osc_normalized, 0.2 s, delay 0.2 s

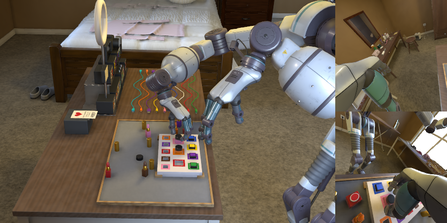R 615 -313 70, 2 1 -100, -38 92 0, 44, tips 21 25 153, 34 90 154, 9 90 154. L 746 256 433, 0 0 -100, -94 -34 0, 119, tips 22 14 152, 30 -130 154, 6 -130 154. Camera 1246 1068 962, -34 -82 -46, -93 38 2

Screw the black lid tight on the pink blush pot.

[0.006, 0.001, 0.003, -0.016, 0.019, 0.095, 0.25, 0.000, 0.000, 0.000, 0.000, 0.000, 0.000, 0.000, 0.000, 0.000, 0.006, -0.004, 0.000, 0.000, 0.000, -0.002, -1.00, 0.000, 0.000, 0.000, 0.000, 0.000, 0.000, 0.000, 0.000, 0.000]
